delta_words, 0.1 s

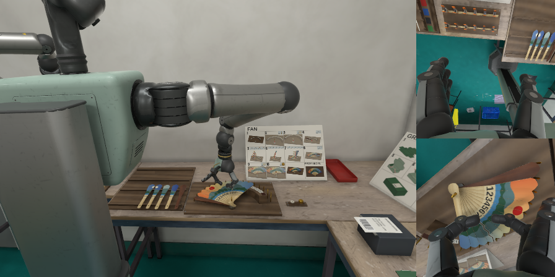R 46 558 916, -4 100 2, -84 -5 54, 18, tips 0 -19 129, 23 100 131, 0 17 130, -23 100 131. L -659 216 995, 0 100 -1, 100 0 -10, 126, tips 0 76 145, 23 -74 147, 0 -74 147, -23 -74 147. Base. Camera 632, -2 33 94, 100 5 0

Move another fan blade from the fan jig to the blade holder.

R right 52 down 8 near 5 cw 4t500500500i500504496m500500500r500503497 L right 0 tipaway 0 B500500500
